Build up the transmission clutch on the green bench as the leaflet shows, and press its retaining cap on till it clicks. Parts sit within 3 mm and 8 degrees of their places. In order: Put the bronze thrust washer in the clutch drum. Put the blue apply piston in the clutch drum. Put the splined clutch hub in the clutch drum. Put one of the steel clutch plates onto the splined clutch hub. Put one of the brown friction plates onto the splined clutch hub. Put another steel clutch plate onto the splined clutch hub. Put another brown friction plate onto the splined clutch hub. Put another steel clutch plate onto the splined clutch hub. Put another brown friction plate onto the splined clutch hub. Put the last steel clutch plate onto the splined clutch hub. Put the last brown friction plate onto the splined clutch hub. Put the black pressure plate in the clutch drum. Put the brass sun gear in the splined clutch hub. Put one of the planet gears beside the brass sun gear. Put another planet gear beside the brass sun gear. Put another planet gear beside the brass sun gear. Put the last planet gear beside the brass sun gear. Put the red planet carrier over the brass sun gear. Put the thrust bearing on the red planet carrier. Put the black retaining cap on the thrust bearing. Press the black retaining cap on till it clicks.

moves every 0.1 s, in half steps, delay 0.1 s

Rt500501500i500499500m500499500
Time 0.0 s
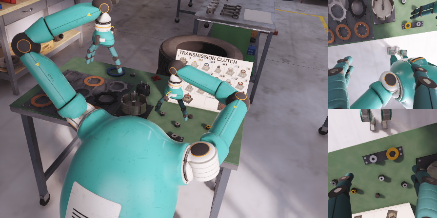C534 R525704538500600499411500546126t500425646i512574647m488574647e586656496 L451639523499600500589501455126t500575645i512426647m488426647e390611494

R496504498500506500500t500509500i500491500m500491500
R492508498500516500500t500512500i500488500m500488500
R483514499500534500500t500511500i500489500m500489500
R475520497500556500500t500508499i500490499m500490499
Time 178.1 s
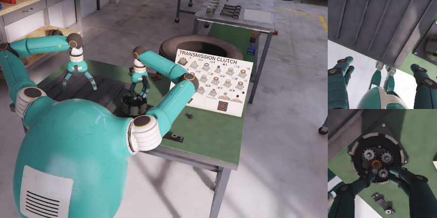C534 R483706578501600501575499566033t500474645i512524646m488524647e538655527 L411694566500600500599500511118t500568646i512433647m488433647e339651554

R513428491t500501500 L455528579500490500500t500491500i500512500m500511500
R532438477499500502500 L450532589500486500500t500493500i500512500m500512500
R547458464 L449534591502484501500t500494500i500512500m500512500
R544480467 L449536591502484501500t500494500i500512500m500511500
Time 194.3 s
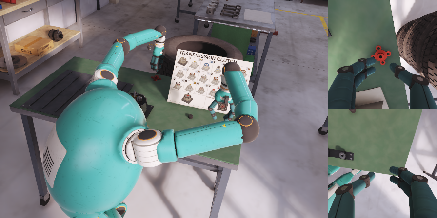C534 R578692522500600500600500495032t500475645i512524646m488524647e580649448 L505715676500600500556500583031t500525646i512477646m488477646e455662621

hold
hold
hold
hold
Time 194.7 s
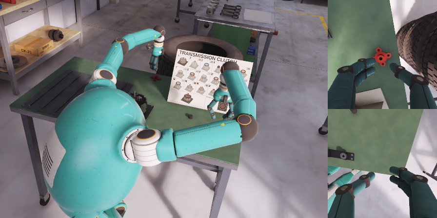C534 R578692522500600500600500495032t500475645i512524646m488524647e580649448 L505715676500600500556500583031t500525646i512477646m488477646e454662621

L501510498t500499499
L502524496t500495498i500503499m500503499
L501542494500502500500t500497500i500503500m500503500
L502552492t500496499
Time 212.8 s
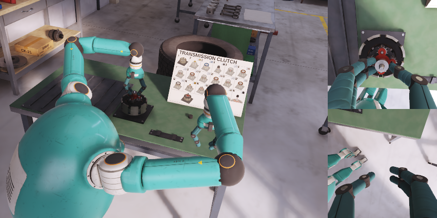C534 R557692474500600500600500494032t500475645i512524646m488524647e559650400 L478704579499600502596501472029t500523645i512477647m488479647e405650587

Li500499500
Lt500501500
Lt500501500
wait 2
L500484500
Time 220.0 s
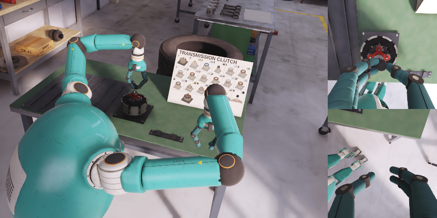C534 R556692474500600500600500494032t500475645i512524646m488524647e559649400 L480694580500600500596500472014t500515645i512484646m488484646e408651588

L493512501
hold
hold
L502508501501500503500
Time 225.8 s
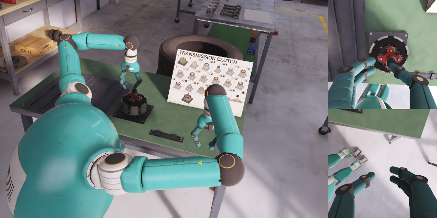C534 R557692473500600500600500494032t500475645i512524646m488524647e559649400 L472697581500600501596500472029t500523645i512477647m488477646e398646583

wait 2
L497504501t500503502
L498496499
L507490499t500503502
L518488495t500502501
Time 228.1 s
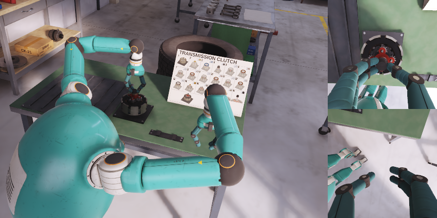C534 R557692474500600500600500494032t500475645i512524646m488524647e559649400 L478700580499600501596501472016t500517645i512485647m488485646e405651587

Lt500488495i500510496m500508497
Lt500483493i500514495m500512495
hold
hold
L500496500
L500494500
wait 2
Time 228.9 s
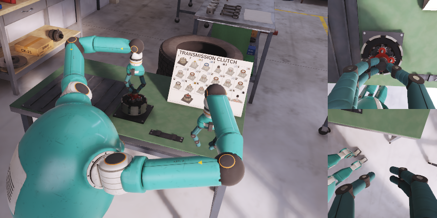C534 R557692474500600500600500494032t500475645i512524646m488524647e559649400 L478700580499600501596502472014t500517645i512485647m488485646e405651587

Lt500492497i500507498m500506498
Lt500501500i500501500m500501500
Lt500502500i500499500m500498500
Lt500503500i500497500m500497500
Lt500503499i500496499m500496499
Lt500507500i500491499m500492500
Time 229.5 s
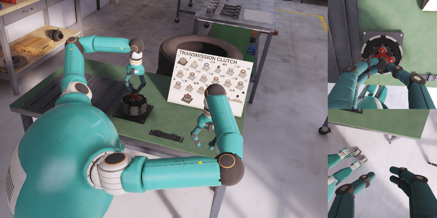C534 R557692474500600500600500494032t500475645i512524646m488524647e559649400 L478699580499600501596501472021t500520645i512482647m488482646e405651587

hold
Li500494500
Li500498500
hold
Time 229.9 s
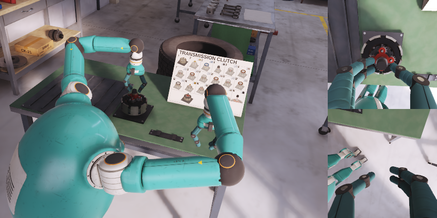C534 R557692474500600500600500494032t500475645i512524646m488524647e559649400 L478699580499600501596501472033t500526645i512475646m488475647e405651587

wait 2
L500484500
L499464497
L494446484502500495500
L490440465504500491500
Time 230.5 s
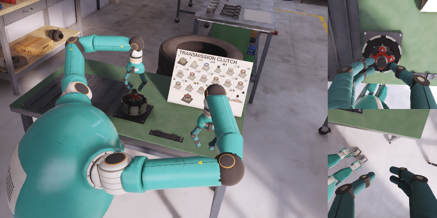C534 R557692474500600500600500494032t500475645i512524646m488524647e559649400 L478694579499600501596501472033t500526645i512475646m488475647e405650587

L482454439504500491500
L476476419501500494500
L475490411498500495500
L477496415
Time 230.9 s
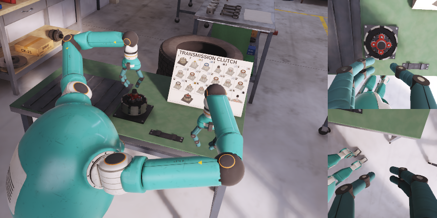C534 R557692474500600500600500494032t500475645i512524646m488524647e559649400 L474686565506600504596496472033t500526645i512475646m488475647e401646585

L482498434
L490498460
L495500482
hold
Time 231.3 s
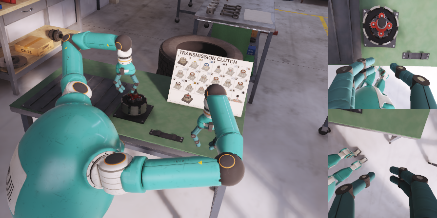C534 R557692474500600500600500494032t500475645i512524646m488524647e559649400 L471686554507600504596494472033t500526645i512475646m488475647e403646585

L500500500498500499500
hold
hold
hold
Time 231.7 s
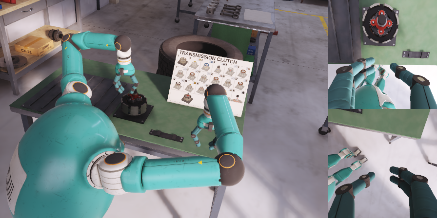C534 R557692474500600500600500494032t500475645i512524646m488524647e559649400 L471686553507600503596494472033t500526645i512475646m488475647e402646585

hold
hold
hold
hold
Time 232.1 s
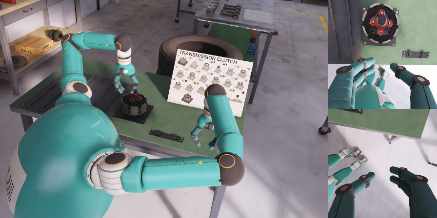C534 R557692474500600500600500494032t500475645i512524646m488524647e559649400 L471686553507600503596494472033t500526645i512475646m488475647e402646585

hold
hold
hold
hold
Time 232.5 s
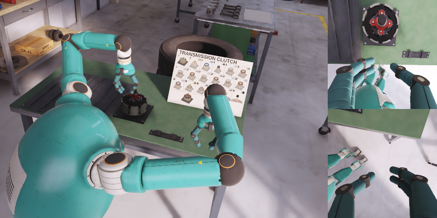C534 R557692474500600500600500494032t500475645i512524646m488524647e559649400 L471686553507600503596494472033t500526645i512475646m488475647e402646585

done
